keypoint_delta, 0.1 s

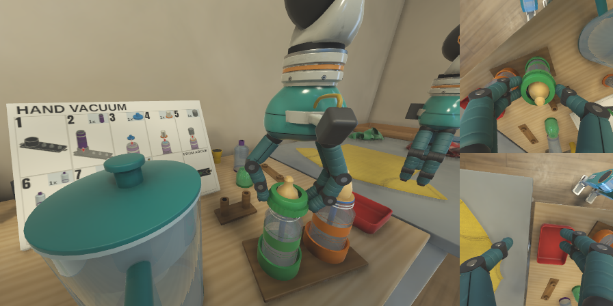R 399 148 295, 0 100 0, -79 0 -61, 76, tips 0 -47 146, 12 46 146, -12 46 147. L 88 137 190, 0 100 2, -99 0 16, 51, tips 0 38 145, 12 -30 146, -12 -30 146. Base. Head -5 21. Camera 1063, 0 35 94, 100 0 0

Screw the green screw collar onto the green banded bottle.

R500500500504500503497500497t500500500i500500500m500500500 L500502501514500498486500502t500476495i500515496m500515496
